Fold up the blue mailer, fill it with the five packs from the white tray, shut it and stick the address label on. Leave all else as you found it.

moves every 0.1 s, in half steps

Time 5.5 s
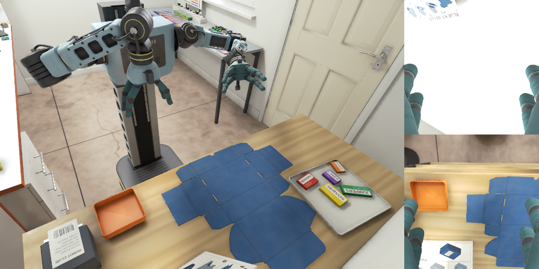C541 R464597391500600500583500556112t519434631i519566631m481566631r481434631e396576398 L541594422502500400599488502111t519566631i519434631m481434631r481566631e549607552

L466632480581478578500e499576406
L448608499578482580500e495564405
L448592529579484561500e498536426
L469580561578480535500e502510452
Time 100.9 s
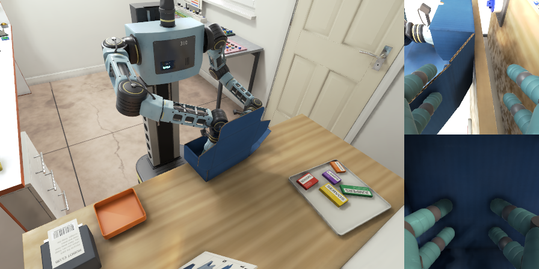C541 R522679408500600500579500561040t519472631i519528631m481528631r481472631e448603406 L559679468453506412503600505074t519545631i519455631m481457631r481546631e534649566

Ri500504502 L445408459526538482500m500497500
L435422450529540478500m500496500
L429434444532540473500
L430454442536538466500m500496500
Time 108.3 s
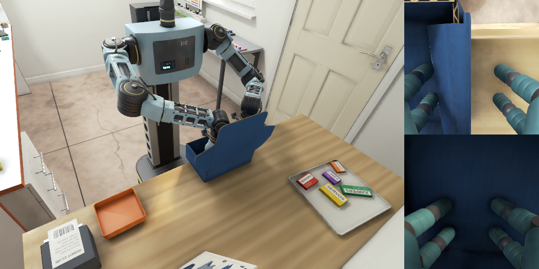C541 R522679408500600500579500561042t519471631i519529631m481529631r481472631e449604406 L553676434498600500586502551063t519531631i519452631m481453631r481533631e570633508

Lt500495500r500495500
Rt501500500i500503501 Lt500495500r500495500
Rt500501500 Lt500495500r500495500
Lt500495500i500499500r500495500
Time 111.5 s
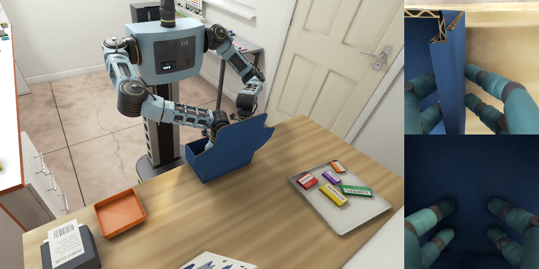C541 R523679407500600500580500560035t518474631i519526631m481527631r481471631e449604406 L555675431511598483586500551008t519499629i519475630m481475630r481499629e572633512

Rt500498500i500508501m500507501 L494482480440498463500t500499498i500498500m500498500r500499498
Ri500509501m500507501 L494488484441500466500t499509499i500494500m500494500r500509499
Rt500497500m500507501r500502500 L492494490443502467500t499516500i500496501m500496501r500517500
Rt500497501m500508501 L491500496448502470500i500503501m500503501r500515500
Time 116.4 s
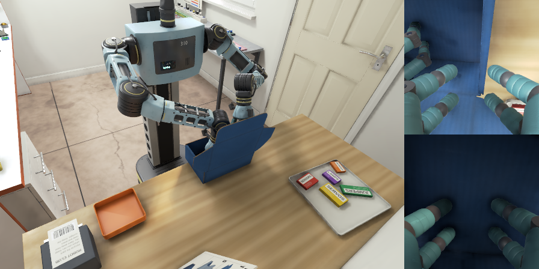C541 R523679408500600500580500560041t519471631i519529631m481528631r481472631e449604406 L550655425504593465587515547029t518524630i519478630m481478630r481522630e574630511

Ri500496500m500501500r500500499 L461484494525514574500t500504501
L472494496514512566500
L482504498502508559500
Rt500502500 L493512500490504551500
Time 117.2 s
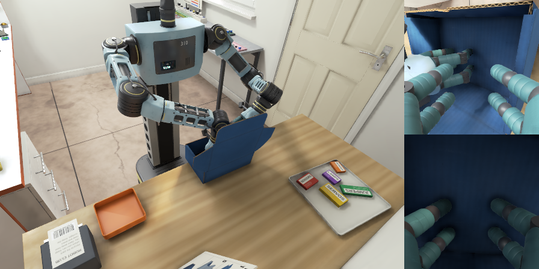C541 R523679408500600500580500560041t519471631i519528631m481527631r481472631e449604406 L544656425447580470569561540039t518528631i519472631m481472631r481528631e570636514

Rm500502500 L497530501
Rr500499500 L497522501
Rm500502500
Rm500501500 Lt500505501r500505501
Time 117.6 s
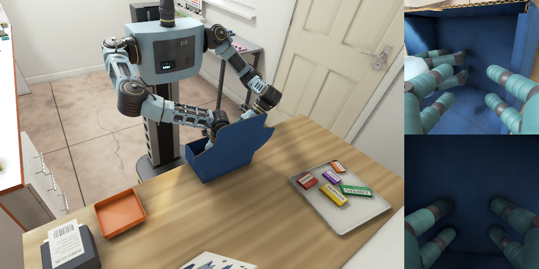C541 R523679408500600500580500560041t518471631i519529631m481529631r481473631e449604406 L544659425447579469569561539035t518523630i519472631m481472631r481524630e570636515

Rt500503499i500495499m500499500 Lt500507502r500507501
Lt500508502
Lt500509502r500509502
Rt500502500 L497512501t500510502r500510502
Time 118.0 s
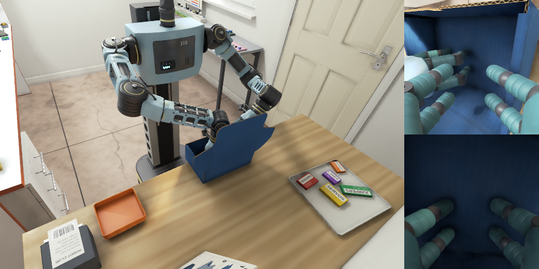C541 R523680408501600500580499560038t518473630i519528631m481528631r481472631e449604406 L544659425448580470569560539035t518523630i519472631m481472631r481524630e570636515

L499488502t500511502
L499458504t501511502r500511502
Rt500500501i500496500 L511440524503500495500t501510501r500509501
Rr500500501 L524436547508500488500t500502500r500501500
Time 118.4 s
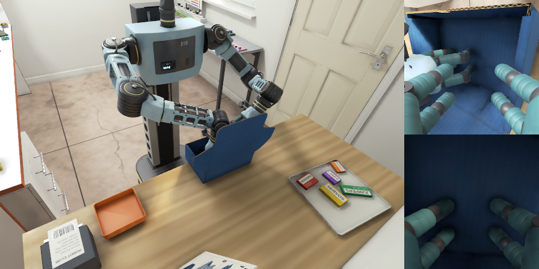C541 R523680408501600500580500560038t518474630i519528631m481528631r481472631e449604406 L544655425447579470569561539044t519533632i519472631m481472631r481532632e571635515

L538452573511502479500t500495499r500496499
Rt500496501i500500501m500503501r500496501 L549466592516502472500r500495499
R497506501t501481501i500514501m500517501r500482501 L558476605519502467500t500495499r500496499
R500498500500502500500t501476500i500520501m500522500r500477500 L560480606522500467500e542444571
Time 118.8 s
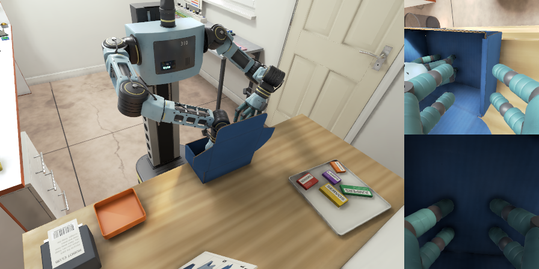C541 R523679408500600500580500560038t518473631i519527631m481528631r481471631e449604406 L551648438458587475576549543041t519530631i519472631m481472631r481530631e577630523

R509494497497504498500t501474499i500523500m500525499r500475499 L544486582516500475500e535446556
R523494494492508495500t500485498i500520499m500520498r500484498 L524492547512500486500r500499500
R533494493488512492500t499500499i500510498m500504499r500499499 L509496523
R540498490487514491500t499506500i500500499m500496500r500505500
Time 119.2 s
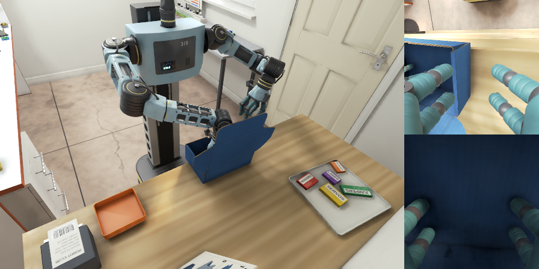C541 R526679407502600497582500557087t519447630i519551631m481553630r481448631e451603407 L559646450470594483581535546040t519528631i519472631m481472631r481528631e582623530

R540500486488514490500i500495500m500493501
R541502481488510490500t500504501
R538502475491506492500m500497500r500502500
R536500466493502496500
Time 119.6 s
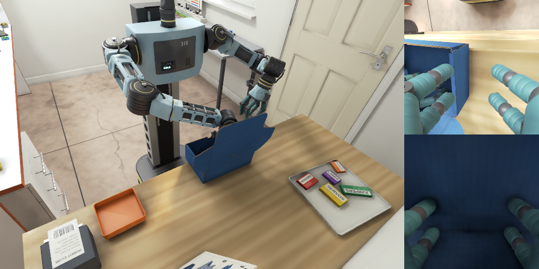C541 R534679404506599490586500552077t519454631i519547631m481547631r481453631e456604410 L559646451470594483581535547040t519528631i519472631m481472631r481528631e582623531

R535500461495498497500m500499500
R533500457497494498500t500503500i500496500m500496500r500504500
R519494474503494502500t500511500i500488500m500488500r500513500
R500484500511496505500t500512500i500488500m500488500
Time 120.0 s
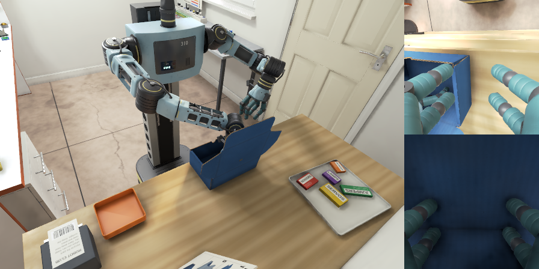C541 R539679397506599489585500553070t519457631i519543631m481543631r481456631e462605415 L559646451470594483582534547040t519528631i519472631m481472631r481528631e582623530

R486476522516498508500t500512500i500488500m500488500r500513500
R477472531517500511500t500505500i500494500m500495500r500505500
R482478524513500509500t500514497i500479496m500479496r500521496
R488488514508500505500t500504500i500495500m500495500r500505500
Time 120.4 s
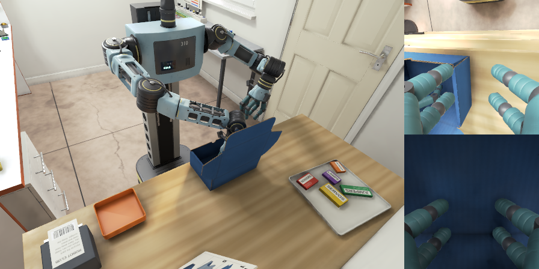C541 R537675401501600498584500554045t519469631i519531631m481531631r481469631e462604414 L559646451470594483582535547040t519528631i519472631m481472631r481528631e582623531

Rt500507499i500490499m500490499r500510499 L497500501
Rt500497501i500504501m500504501r500496501
Rr500496501
hold
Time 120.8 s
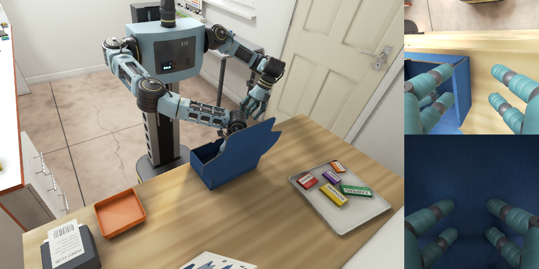C541 R537675402500600500584500554036t519473631i519525630m481525630r481475630e462604414 L559646451470594483581535547040t519528631i519472631m481472631r481528631e582623531

hold
hold
R494500501 L496498502
R493500500
hold
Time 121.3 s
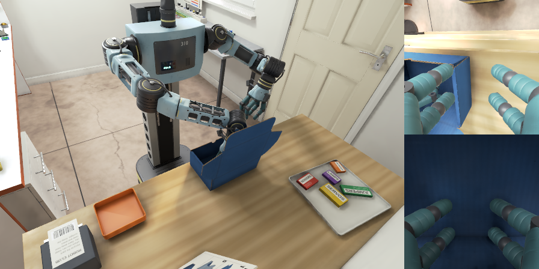C541 R536675402500600500584500554040t519472631i519527631m481527631r481472631e462604414 L559646451470594483581535547040t519528631i519472631m481472631r481528631e582623531

hold
hold
R482462505e480474482 L520498542507486497500t500503500i500496500m500496500r500503500
R466428509e463456466 L544498582512472496500t500510500i500490500m500490500r500510500
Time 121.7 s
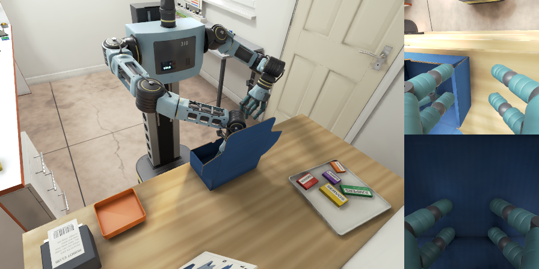C541 R536673402500600500584500554040t519472631i519527631m481527631r481472631e461603413 L560646452470594483581534548040t519529631i519472631m481472631r481528631e582622532

R451402516500502500500e446446458 L561498614518462495500m500490500
R447398523e446448462 L565498624518458495500
R446412527 L560498613518462495500e499372626
R449430531 L552498599515466495500
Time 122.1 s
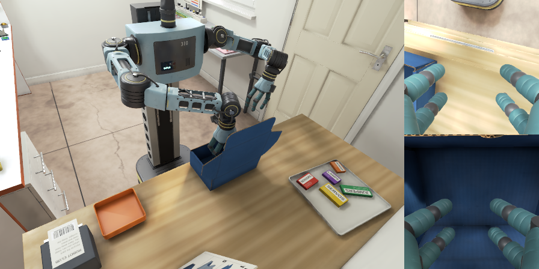C541 R528658405501600499585500553040t519472631i519527631m481527631r481472631e451594406 L571646471476596486568527568058t519538631i519463631m481463631r481537631e583608554

R447442537 L546498587515470495500e474276576
R435448551 L548496594515468495500e452282552
R419450564501500498500 L557494609513462494500
R404456562502504494500 L569494624514456493500
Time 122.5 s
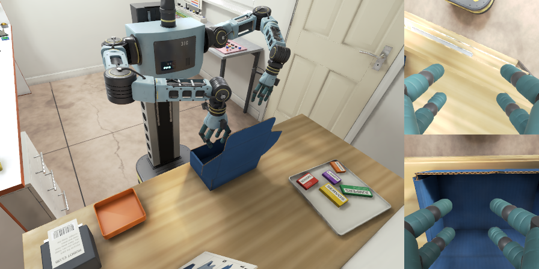C541 R518648412501600499585499553040t519472631i519527631m481527631r481472631e441589402 L579646487481598490555519581059t519538631i519463631m481462631r481538631e576572565

R393462550500506488500 L572496631514454493500
R383472521500512478500 L570496630515454491500
R376482493501516469500 L570498627514454490500
R368488468502518461500 L568498626514454490500
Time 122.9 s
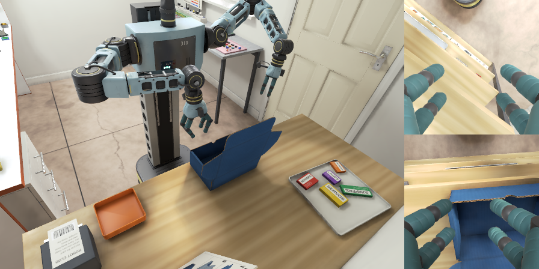C541 R500643417513599498587489548040t519472631i519527631m481527631r481472631e419588399 L592646508487599492531511594059t519538631i519463631m481462631r481538631e564558572

R364492456502520456500 L568498626514454490500
R361494449504520454500 L569498629514456490500e463472509
R362494448504522454500 L569498629512456489500e471478505
R363494446504520454500 L569500629512454489500e479484503
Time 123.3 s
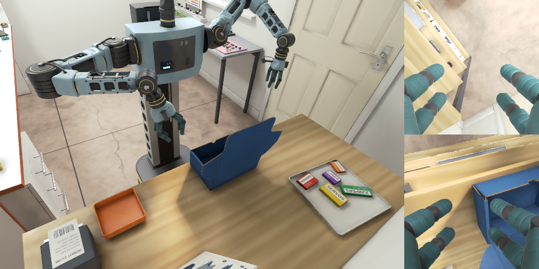C541 R478642409539592497586465538040t519472631i519528631m481527631r481472631e380592412 L604646529494600496505505600059t519538631i519463631m481462631r481538631e556553575

R369494448505520456500 L567500623511456490500e486492503
R404496461505514467500 L551500591508468491500
R445498478502510482500 L528500549
L510500518504494498500
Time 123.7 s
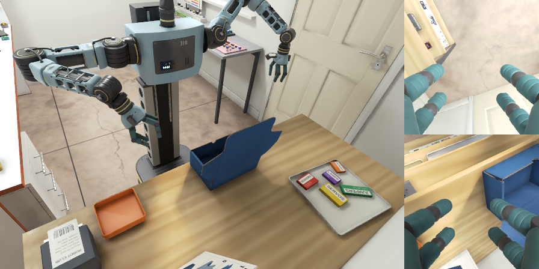C541 R461641402557582495579447529040t519472631i519528631m481527631r481472631e360591435 L613645546500600499485501599059t519538631i519463631m481462631r481538631e554552576

L502502504
hold
hold
B499501499
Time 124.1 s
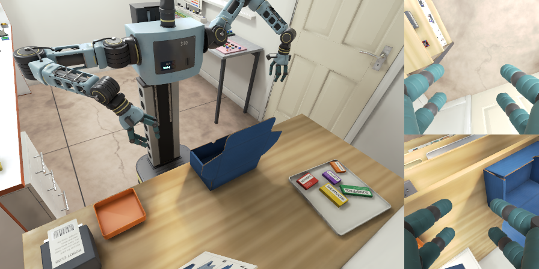C541 R461641402557582494580447529040t519472631i519528631m481527631r481472631e360591436 L614646546500600500484500599059t519538631i519463631m481462631r481538631e554552576

B498503494
B496507487
B494512480
R501498503 L501500503 B491516472
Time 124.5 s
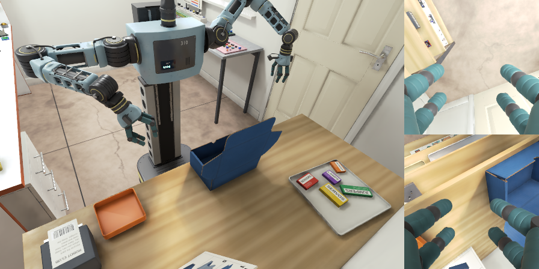C541 R458641404557582492581447526040t519472631i519528631m481527631r481472631e358591443 L616645543500600500488500599059t519538631i519463631m481462631r481538631e558552575

B489520465
B488524459
B486528453
B484531447
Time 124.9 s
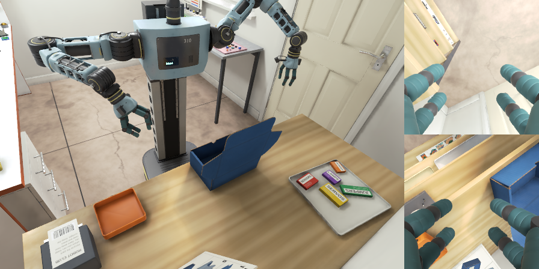C541 R451641416555582485583447515040t519472631i519528631m481527631r481472631e357591466 L625645534500600500501500600059t519538631i519463631m481462631r481538631e571552573

B483534442
B482538437
B480540432
B479542428
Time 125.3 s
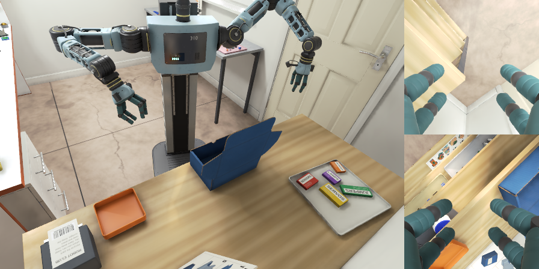C541 R443641432552582476585447501040t519472631i519528631m481527631r481472631e359591502 L634645520500600500517500599059t519538631i519463631m481462631r481538631e590552566

B479545425
B478547422
B477547420
B477548418
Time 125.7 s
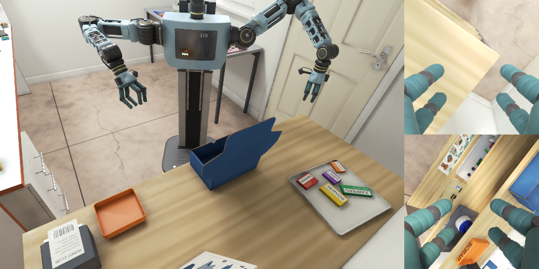C541 R437641460544582463582447479040t519472631i519528631m481527631r481472631e372591545 L644645494500600500543500590059t519538631i519463631m481462631r481538631e612552552

B477549417
B477549418
B477549418
B478548419
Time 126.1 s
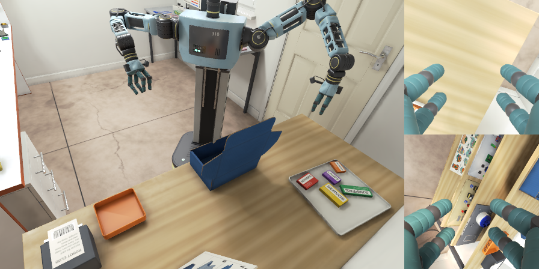C541 R437641484535582454575447461040t519472631i519528631m481527631r481472631e397591586 L647645472500600500562500579059t519538631i519463631m481462631r481538631e630552532

B478547421
B478545424
B479543427
B480541430
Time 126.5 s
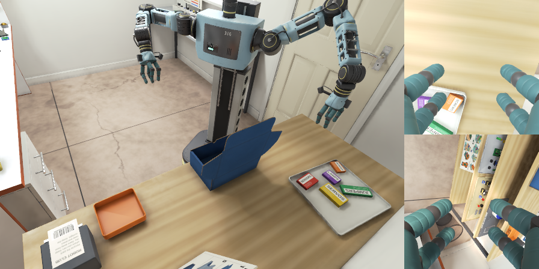C541 R445641512521582447562447443040t519472631i519528631m481527631r481472631e428591617 L644645444500600500580500559059t519538631i519463631m481462631r481538631e643552510

B481539434
B483536439
B484533444
B485529450
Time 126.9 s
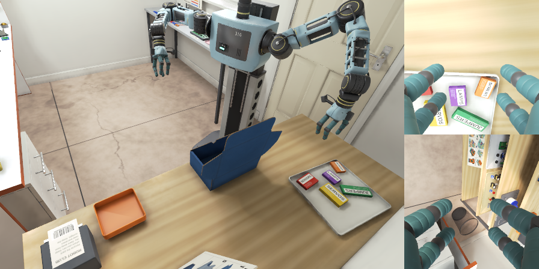C541 R455641530510582444550447432040t519472631i519528631m481527631r481472631e459591637 L638646425500600500590500543059t519538631i519463631m481462631r481538631e648552490

B487525456
B489522463
B490518469
B492514476
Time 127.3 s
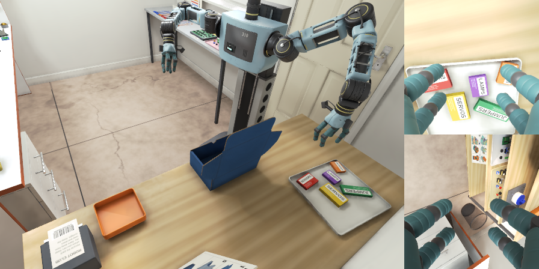C541 R463641540504582443542447426040t519472631i519528631m481527631r481472631e479591646 L632646414500600500595500532059t519538631i519463631m481462631r481538631e650552478

B495509483
B497505491
hold
hold
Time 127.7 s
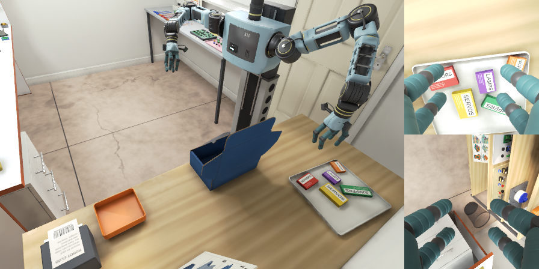C541 R465641543502582443539447425040t519472631i519528631m481527631r481472631e485591648 L630646411500600500596500529059t519538631i519463631m481462631r481538631e650552474

hold
hold
hold
E505499
E524496
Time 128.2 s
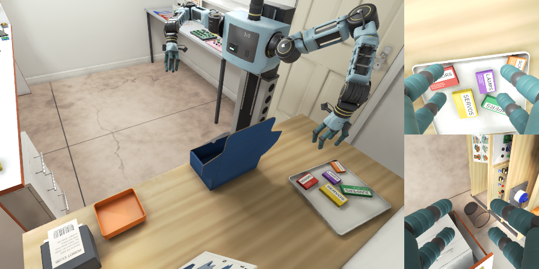C541 R465641543502582443539447425040t519472631i519528631m481527631r481472631e485591648 L630646411500600500596500529059t519538631i519463631m481462631r481538631e650552474

E554491
E588486
E615481
E630479
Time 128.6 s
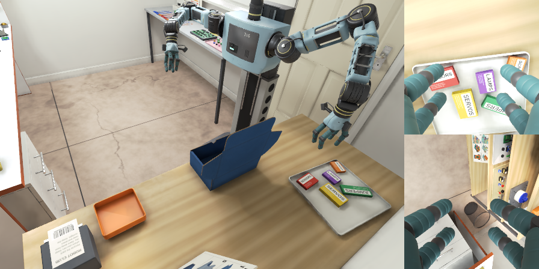C541 R465641543502582443539447425040t519472631i519528631m481527631r481472631e485591648 L630645411500600500596500529059t519538631i519463631m481462631r481538631e650552474

E632478
E619481
E592485
E557491
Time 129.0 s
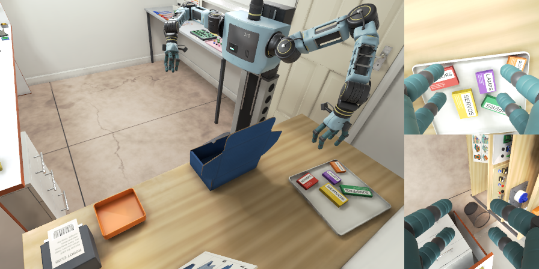C541 R465641543502582443539447425040t519472631i519528631m481527631r481472631e485591648 L630646411500600500596500529059t519538631i519463631m481462631r481538631e650552474

hold
hold
hold
hold
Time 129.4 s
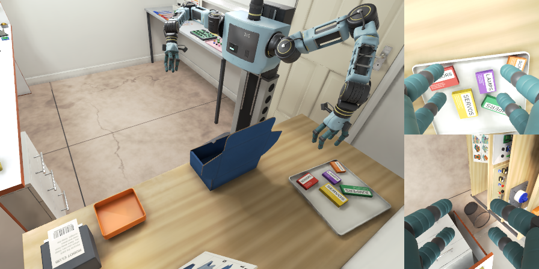C541 R465641543502582443539447425040t519472631i519528631m481527631r481472631e485591648 L630646411500600500596500529059t519538631i519463631m481462631r481538631e650552474

hold
hold
L511520449500492500500t500504500i500495500m500496500r500504500
L522542398500482500500
L531560356500476500500
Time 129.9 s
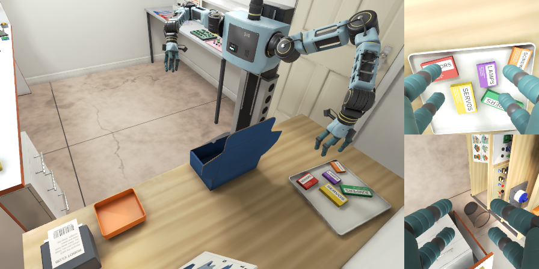C541 R465641543502582443539447425040t519472631i519528631m481527631r481472631e485591648 L631648405500600501595500533064t519541631i519460632m481460631r481540631e650557468

L532566342498474500500
L532566338496474498500
L529562350494474497500
L524550402496478498500
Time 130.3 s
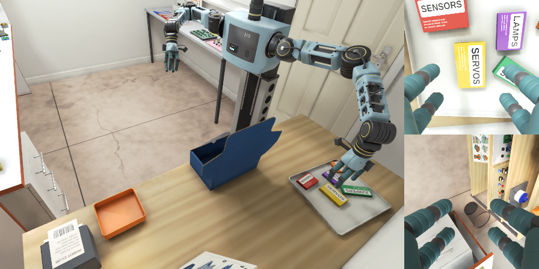C541 R465641543502582443539447425040t519472631i519528631m481527631r481472631e485591648 L636658377500600501589500545068t519542631i519458631m481459631r481542631e645580450

L519532456
hold
hold
hold
